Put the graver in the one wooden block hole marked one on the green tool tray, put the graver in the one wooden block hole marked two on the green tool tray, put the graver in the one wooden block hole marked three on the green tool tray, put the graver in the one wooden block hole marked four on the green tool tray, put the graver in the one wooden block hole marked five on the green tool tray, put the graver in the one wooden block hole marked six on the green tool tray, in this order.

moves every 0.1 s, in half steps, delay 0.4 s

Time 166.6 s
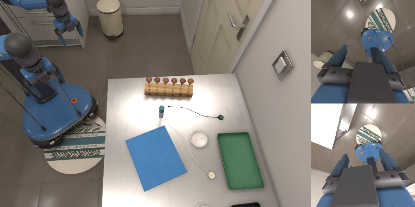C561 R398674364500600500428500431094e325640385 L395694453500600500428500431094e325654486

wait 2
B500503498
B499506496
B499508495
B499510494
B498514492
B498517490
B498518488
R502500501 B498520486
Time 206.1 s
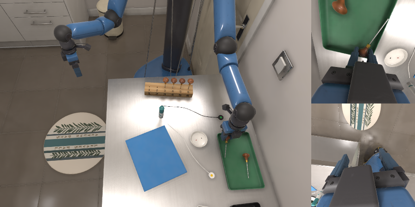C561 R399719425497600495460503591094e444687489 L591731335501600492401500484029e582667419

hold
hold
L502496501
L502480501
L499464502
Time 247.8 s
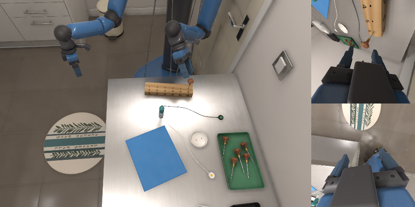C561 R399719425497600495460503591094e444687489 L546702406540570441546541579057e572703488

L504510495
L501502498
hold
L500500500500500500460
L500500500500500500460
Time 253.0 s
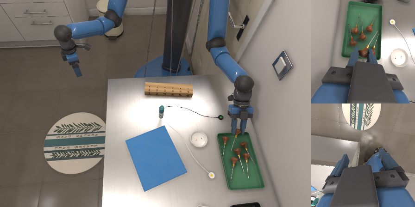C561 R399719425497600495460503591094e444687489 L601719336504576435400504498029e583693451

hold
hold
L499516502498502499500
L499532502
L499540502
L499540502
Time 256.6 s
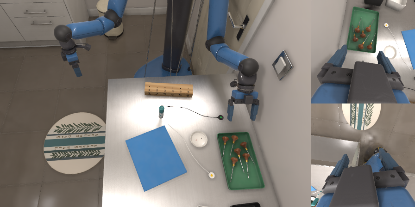C561 R399719425497600495460503591094e444687489 L601704346503575434400500495094e584695455

hold
hold
hold
hold
hold
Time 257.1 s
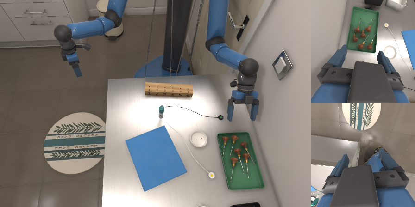C561 R399719425497600495460503591094e444687489 L601704346503575434400500495094e584695455

done
